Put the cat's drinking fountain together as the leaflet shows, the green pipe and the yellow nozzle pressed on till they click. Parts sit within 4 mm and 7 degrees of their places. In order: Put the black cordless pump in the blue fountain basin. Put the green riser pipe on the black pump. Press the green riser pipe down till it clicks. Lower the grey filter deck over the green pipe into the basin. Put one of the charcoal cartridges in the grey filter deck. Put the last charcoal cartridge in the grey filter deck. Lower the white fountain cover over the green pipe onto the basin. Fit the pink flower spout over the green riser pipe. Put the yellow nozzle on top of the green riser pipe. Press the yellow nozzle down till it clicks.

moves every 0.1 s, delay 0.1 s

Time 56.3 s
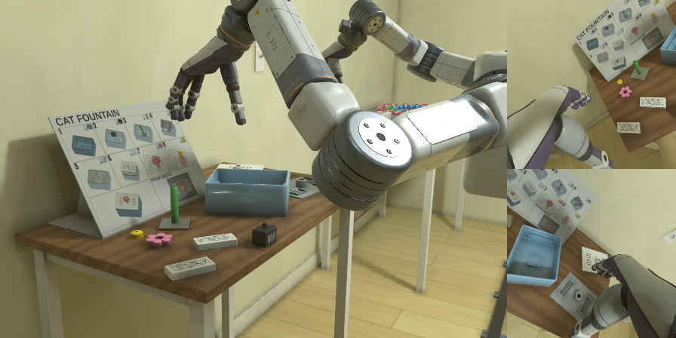C513 R550527595500600500414500551096t515488623i521606624m504606625r487607622l472604602e631507634 L486524473500600500586500449096t515512623i521394624m504394625r487393622l472396602e537529405

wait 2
Li501500500r500511501l500502501
Li502500500m501500500r500542494l502524507
Lm502500500r502564467l506554496
Li502500500r503553447l507562469
Lr502526452l504540454
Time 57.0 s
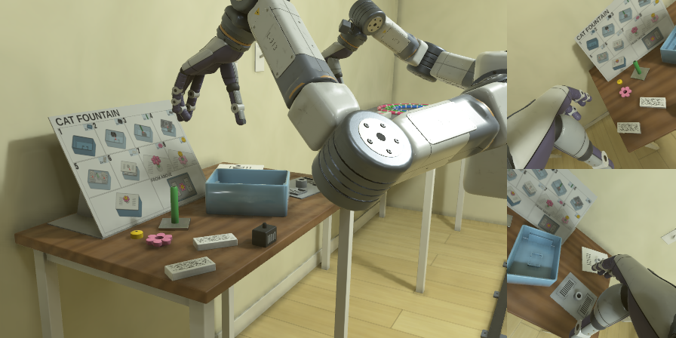C513 R550527595500600500414500551096t515488623i521606624m504606625r487607622l472604602e631507634 L486524473500600500586500449096t515512623i523394624m505394625r488448605l476435607e537529405

Ll502514464
Lr500500493l501500484
Lr500500498l501500497
Ll501500498 B500496497
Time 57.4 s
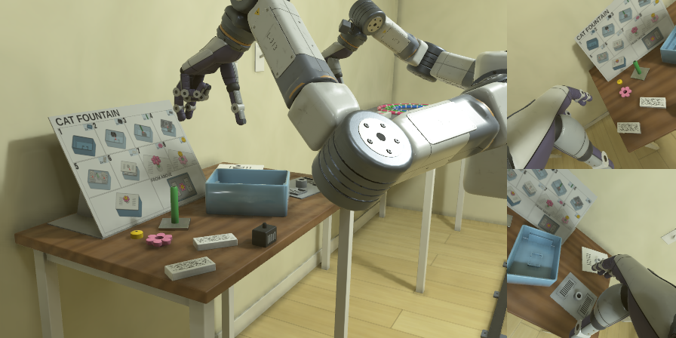C513 R550527595500600500414500551096t515488623i521606624m504606625r487607622l472604602e631507634 L486524473500600500586500449096t515512623i524395624m506394625r490460567l479461563e537529405

Lr500499499l500500498 B500486490
B500472480
Ll500500498 B501459470
B502449463
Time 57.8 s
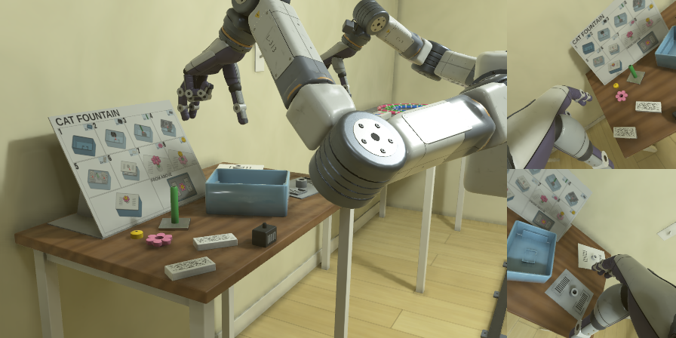C513 R558526605500600501416500555096t515488623i521606624m504606625r487607622l472604602e644507644 L489525486500600501583500445096t515512623i524395624m506394625r490460566l478461561e538529420

B503443459
B505440457
B507441457
B508447461
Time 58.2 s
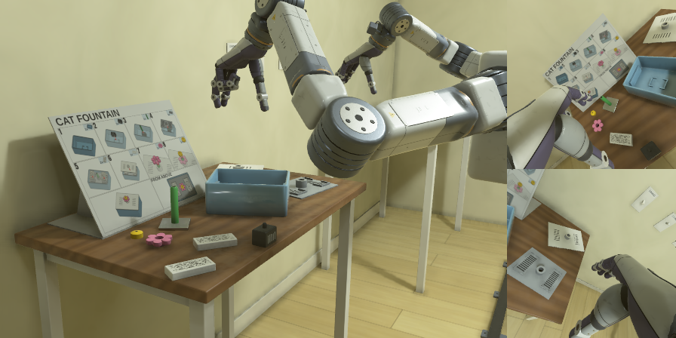C513 R586527639500600500424500565096t515488623i521606624m504606625r487607622l472604602e676507666 L502524530500600500576500435096t515512623i524395624m506394625r490460566l478461560e541529458

Ll500499499 B509455466
B508465474
B505477482
B502491492
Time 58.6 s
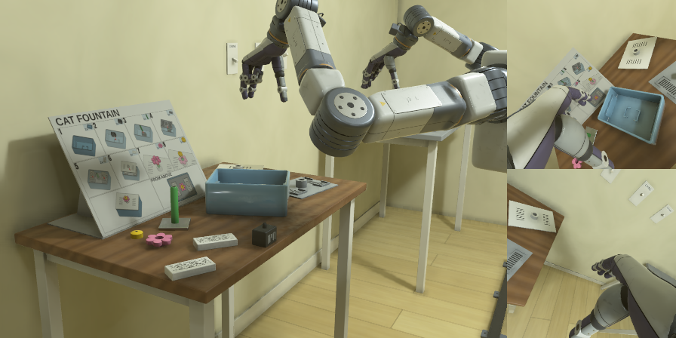C513 R607527663500600500431500572096t515488623i521606624m504606625r487607622l472604602e696507679 L513524562500600499569500428096t515512623i524395624m506394625r490460566l478461560e544529483

hold
hold
hold
hold
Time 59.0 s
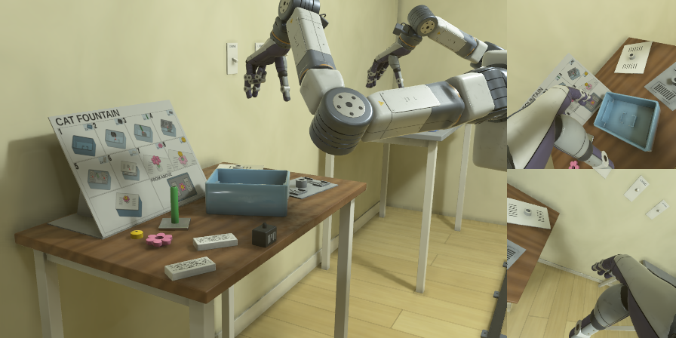C513 R607527663500600500431500573096t515488623i521606624m504606625r487607622l472604602e696507679 L513525563500600500569500427096t515512623i524395624m506394625r490460566l478461559e544529484

hold
hold
hold
hold
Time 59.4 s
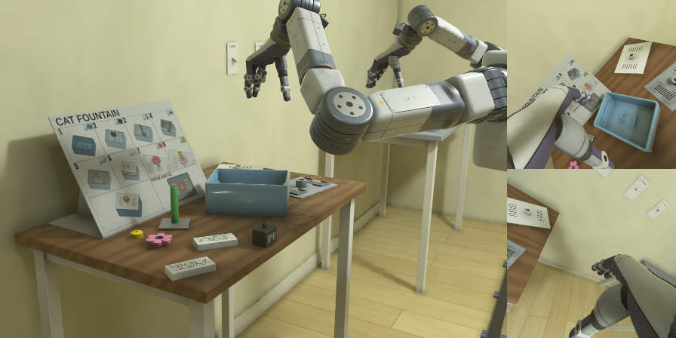C513 R608527664500600500431500573096t515488623i521606624m504606625r487607622l472604602e696507679 L513524564500600500569500427096t515512623i524395624m506394625r490460566l478461560e544529484

Le498508507
Le496514514
Le496518517
Le496519520
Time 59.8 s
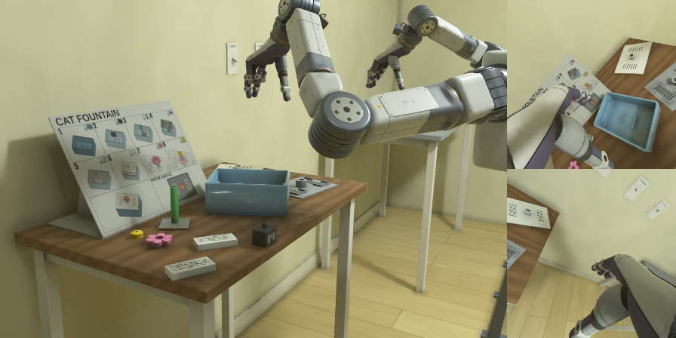C513 R608527664500600500431500573096t515488623i521606624m504606625r487607622l472604602e696507679 L513524564500600500569500427096t515512623i524395624m506394625r490460566l478461560e543533488

Le496520524
hold
hold
hold
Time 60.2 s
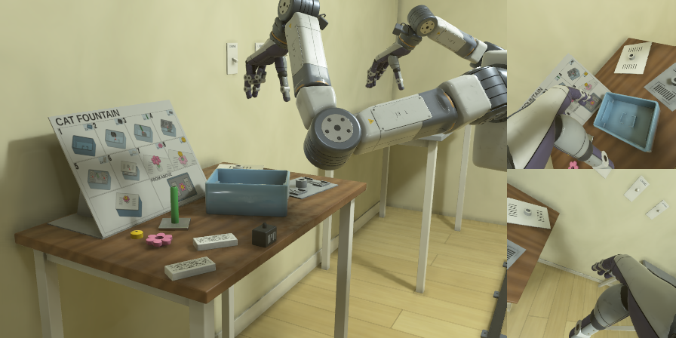C513 R608527664500600500431500573096t515488623i521606624m504606625r487607622l472604602e696507679 L513524564500600500569500427096t515512623i524395624m506394625r490460566l478461559e542539494

L499510490500498500500t500498501i500503501m500502500e507498478
L498521480500497500500t500488501i500515501m500512500e516493454
L499524477500497500500t500489501e520491450
L499521479500497500500t500486501i500512500m500512500
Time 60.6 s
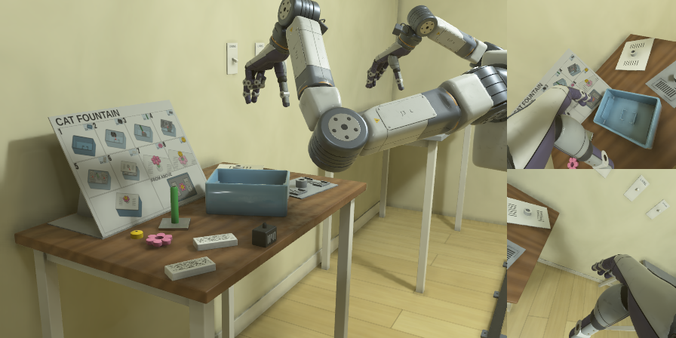C513 R608527664500600500431500573096t515488623i521606624m504606625r487607622l472604602e696507679 L512530559500600500571500429088t515506624i524404626m506400625r490460566l478461559e547537480

L499520481500497500500t500488500i500509500m500512500e520490463
L499520483500497500500t500495500i500504500m500511500e518498471
L499525478500497500500t500495500i500504500m500505500e516527487
L498533471500496500500i500499500
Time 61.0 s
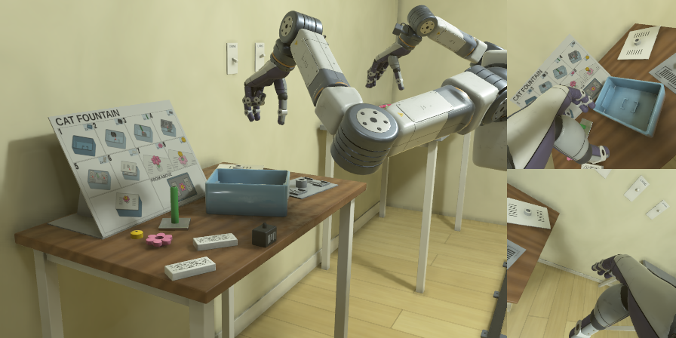C513 R608527664500600500431500573096t515488623i521606624m504606625r487607622l472604602e696507679 L512537552500600500573500432065t515494625i524414626m506413625r490460566l478461559e553535470

L497539466500494499500t500491500i500503500m500501500r500500498l501500499
L497541463500493499500t500498500i500501500m500502500r500500499l501500500
L498542462499494500500t500492499i500506499m500506499r500500498l501500498
L498543463499494500500t500502500i500501500m500501500r500500501l500500501
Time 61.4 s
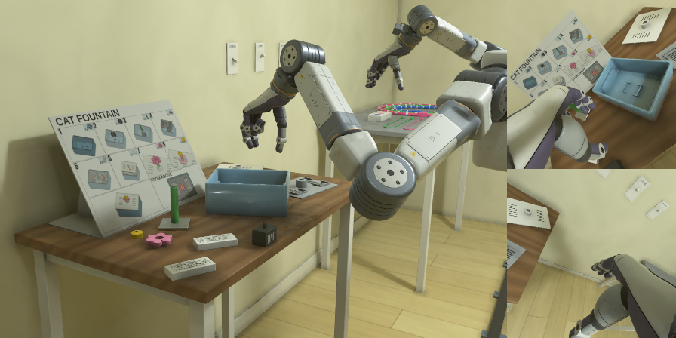C513 R608527664500600500431500573096t515488623i521606624m504606625r487607622l472604602e696507679 L511555536500600501579501439057t515488625i524416626m506416625r490460565l479461559e566563469

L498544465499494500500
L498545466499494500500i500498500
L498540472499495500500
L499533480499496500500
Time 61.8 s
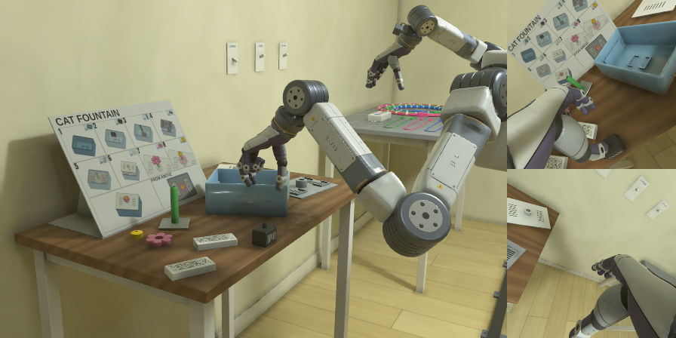C513 R608527664500600500431500573096t515488623i521606624m504606625r487607622l472604602e696507679 L510573521500600501584500446058t515490625i524417625m506417625r490460566l479461560e582576468

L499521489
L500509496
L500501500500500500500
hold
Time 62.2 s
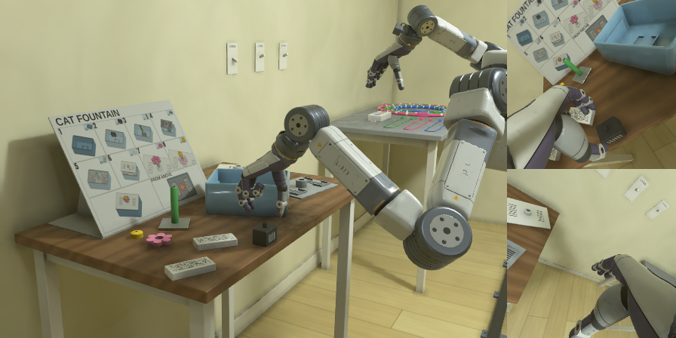C513 R608527664500600500431500573096t515488623i521606624m504606625r487607622l472604602e696507679 L510581517500600500585500448058t515490625i524417625m506417625r490460566l479461560e586579467

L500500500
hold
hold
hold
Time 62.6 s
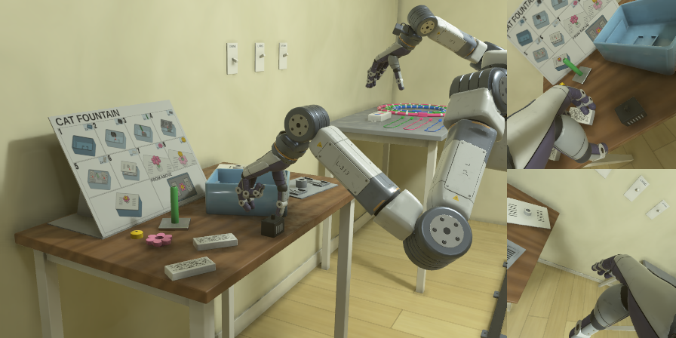C513 R608527664500600500431500573096t515488623i521606624m504606625r487607622l472604602e696507679 L510581517500600500585500448058t515490625i524417625m506417625r490460566l479461560e586579467

hold
L504499511
L508497522
L512497533
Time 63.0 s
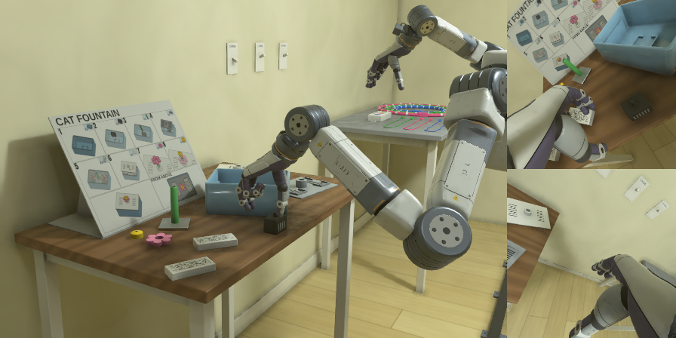C513 R608527664500600500431500573096t515488623i521606624m504606625r487607622l472604602e696507679 L511580520500600500585500448058t515490625i524417625m506417625r490460566l479461560e585579468

L513497538
L512500533
L509503524
L505503513
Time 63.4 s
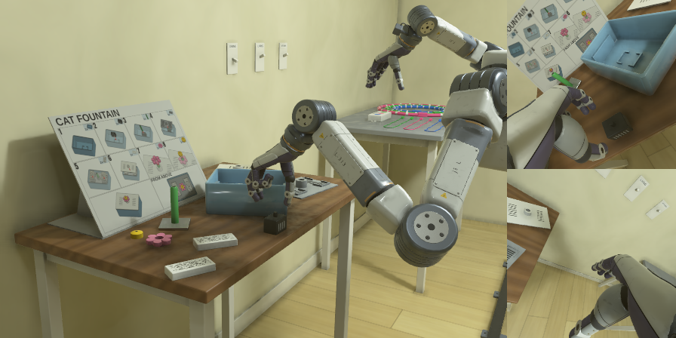C513 R608527664500600500431500573096t515488623i521606624m504606625r487607622l472604602e696507679 L516580534500600500585500448058t515490625i524417625m506417625r490460566l479461560e581579471

hold
hold
hold
L500513499500501500500t500495500i500505500m500505500
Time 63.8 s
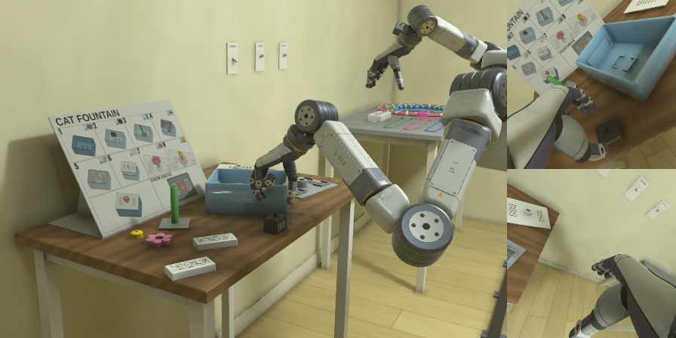C513 R608527664500600500431500573096t515488623i521606624m504606625r487607622l472604602e696507679 L517580536500600500585500448058t515490625i524417625m506417625r490460566l479461560e581579472

L500526499500502500500
L500530499i500505500m500505500
L499525500t500496500i500505500m500505500
L500518500t500496500i500505500m500505500
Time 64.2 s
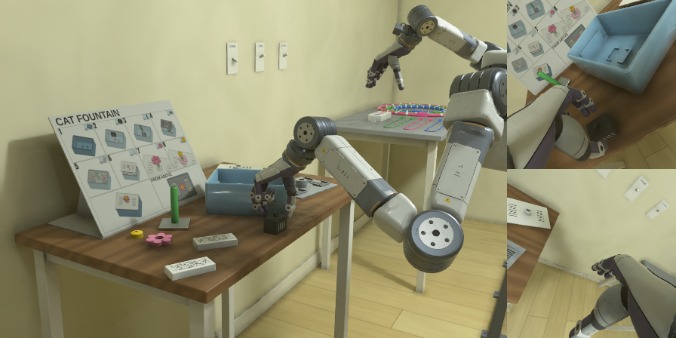C513 R608527664500600500431500573096t515488623i521606624m504606625r487607622l472604602e696507679 L517591536500600500584500446048t515485625i524422625m506422625r490460566l479461560e587583471

L500512500t500496500i500505500m500505500
Lt500496500i500505500m501505500
Lt500496500i500504500m501505500
L500500500t500495500i500504500m500505500
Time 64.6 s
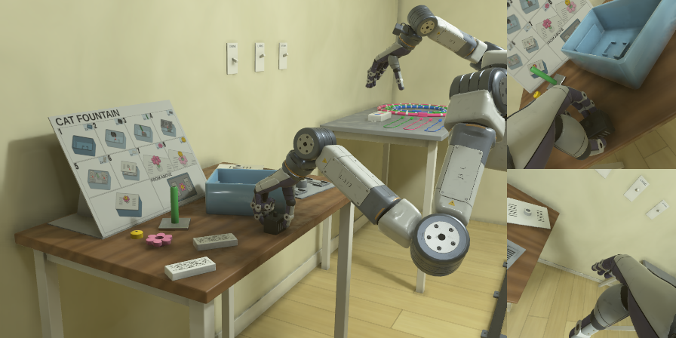C513 R608527664500600500431500573096t515488623i521606624m504606625r487607622l472604602e696507679 L517594536500600500584500446037t515480625i524429625m507429625r490460566l479461560e589584471

Lt500495500i500504500m500505500
Lt499500500i500504500m500501500
Lt500496499i500501500m500502499
L500498500t500488497i499503499m500505498r500500498l500500498
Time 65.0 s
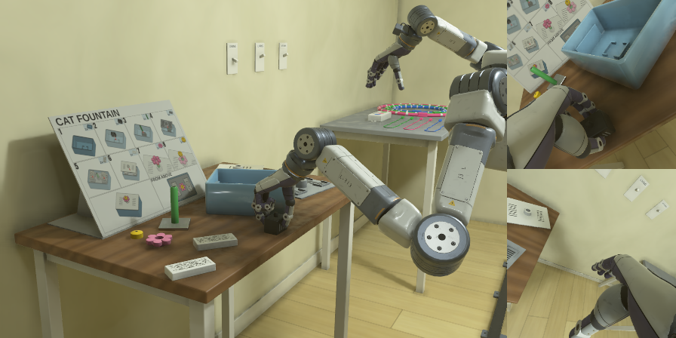C513 R608527664500600500431500573096t515488623i521606624m504606625r487607622l472604602e696507679 L517594536500600500584500446034t515480625i524431625m507431626r490460566l479461560e589584471

L500487500t502480495i499506498m499508497r500500497l501500497
L499474501500501500500t502480495i499508498m499509497
L499467504500507500500i499509498m499510497r500500497l501499497
L498466507500513500500t501482496r500500497
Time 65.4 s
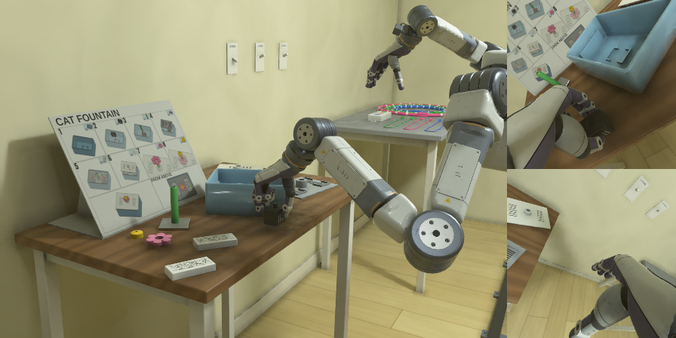C513 R608527664500600500431500573096t515488623i521606624m504606625r487607622l472604602e696507679 L517585536500600500582500443031t516477624i523431625m506431625r490460563l479460557e584580471

L496469510500517500500l500500498
L494471515500518500500r500500497l500500498
L493476520500518500500
L492479524500518500500r500499497l500499498
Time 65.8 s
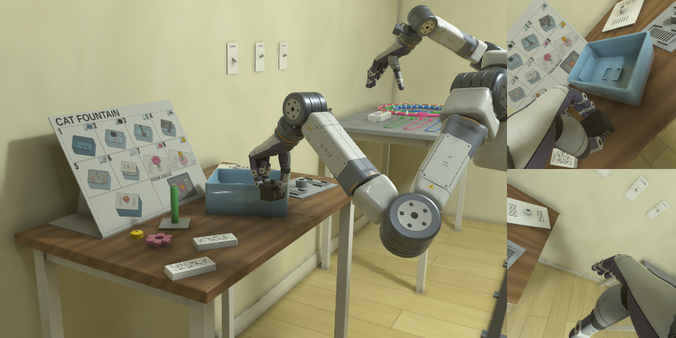C513 R608527664500600500431500573096t515488623i521606624m504606625r487607622l472604602e696507679 L514573542500600500565500424031t516477624i523431625m506431625r490460560l479460554e572572472

L492483526500518500500
L491486528501519500500r500499498l500499498
L490489529501518500500
L490491530500518500500r500499498l500499498
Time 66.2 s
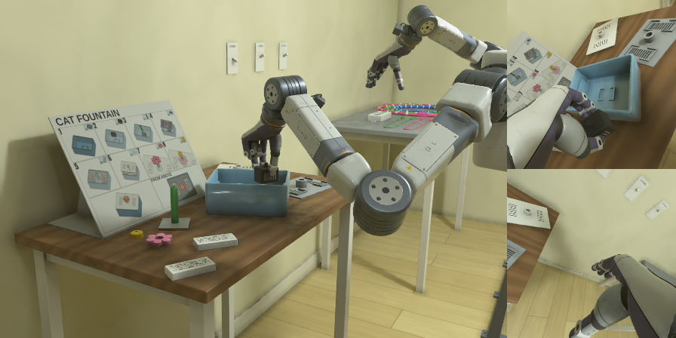C513 R608527664500600500431500573096t515488623i521606624m504606625r487607622l472604602e696507679 L511567554500600500542500409031t516477624i523431625m506431625r490459557l478459552e560562477

L490494531500518500500
L489496531501518500500
L490498531501518500500
L490500531501518500500
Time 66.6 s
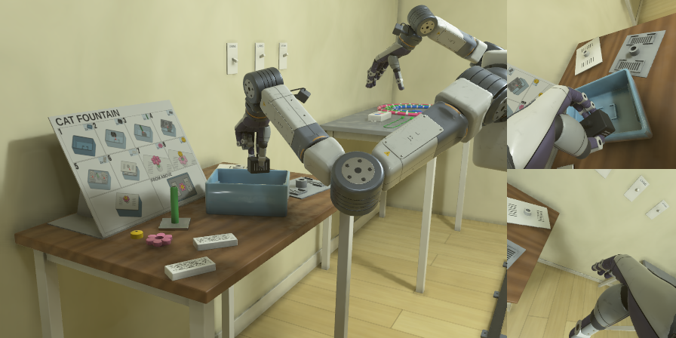C513 R608527664500600500431500573096t515488623i521606624m504606625r487607622l472604602e696507679 L506565567500600500517500401031t516477624i523431625m506431625r490458556l478458551e551558489

L490503531501518500500
L490506529500517500500
L493510523500513500500
L495511516500508500500
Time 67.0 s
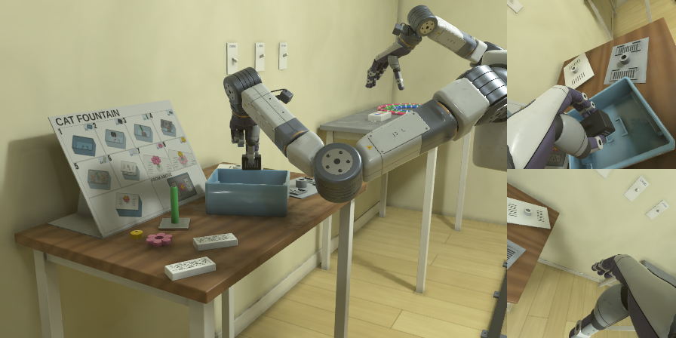C513 R608527664500600500431500573096t515488623i521606624m504606625r487607622l472604602e696507679 L502568579501600500493500400031t516477624i523431625m506431625r490458556l478458551e546557503

L497508508
hold
L500500500501500501500
hold
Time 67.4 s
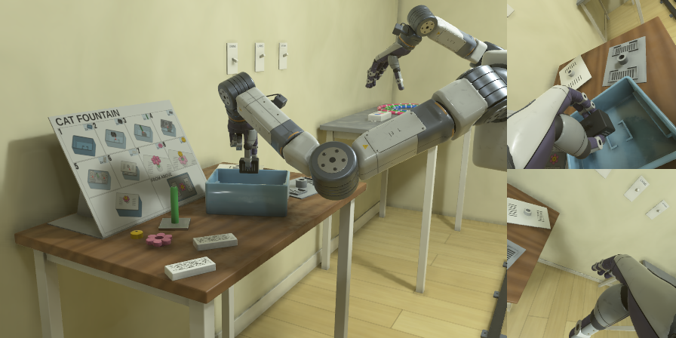C513 R608527664500600500431500573096t515488623i521606624m504606625r487607622l472604602e696507679 L501570581500600500489500401031t516477624i523431625m506431625r490458556l478458551e546558506

hold
L500510500501500501500t500481496r499499500
L501522499503501502500
L501531499505501502500
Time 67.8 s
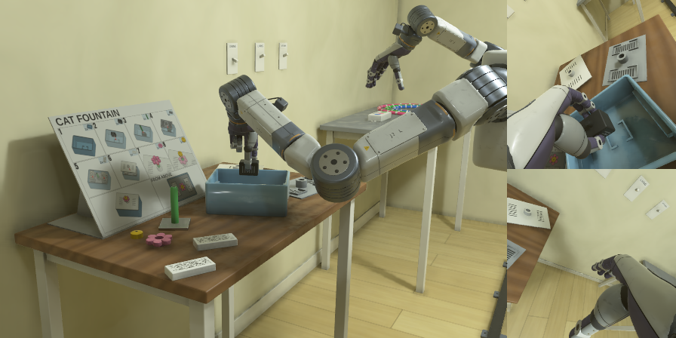C513 R608527664500600500431500573096t515488623i521606624m504606625r487607622l472604602e696507679 L501575581499600502489502401031t515477625i523431625m506431625r490457556l478458551e547560504

L500534499505501502500
L500532499504501502500
L501525500503501502500
L501515500
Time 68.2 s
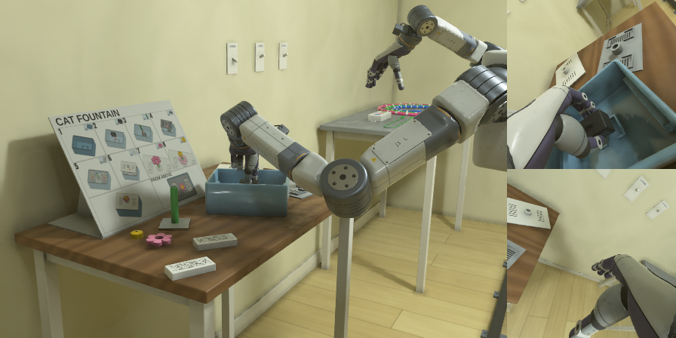C513 R608527664500600500431500573096t515488623i521606624m504606625r487607622l472604602e696507679 L501587581496600508487508401031t515477625i523431625m506431626r490457556l478458551e552566500

L500508499501500501500
L501504498
L503503497499500500500
L500505500495500497500
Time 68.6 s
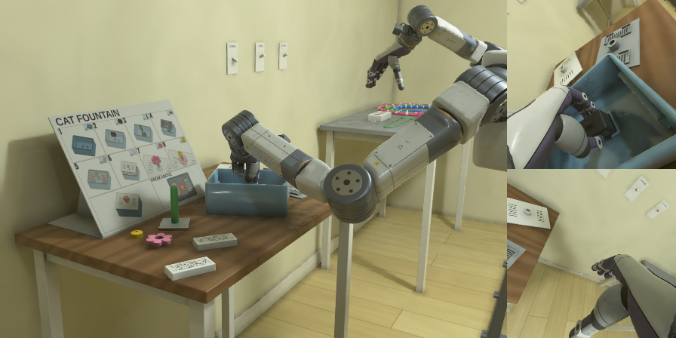C513 R608527664500600500431500573096t515488623i521606624m504606625r487607622l472604602e696507679 L502590581495600509487508401031t515477625i523431625m506431626r490457556l478458551e553567499

L498507504491500495500
L498506504493500496500
hold
hold
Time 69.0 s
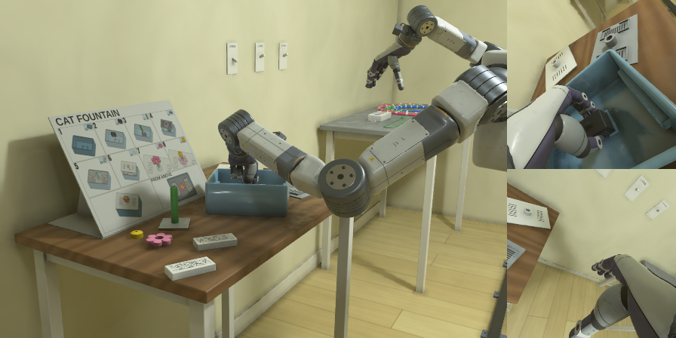C513 R608527664500600500431500573096t515488623i521606624m504606625r487607622l472604602e696507679 L501592581500600500487500401031t515477625i523431625m506431626r490457556l478458551e551566503

L500500500
hold
Lt500491498i500505499m500505498
L500499500t500499500i500500501m500501500
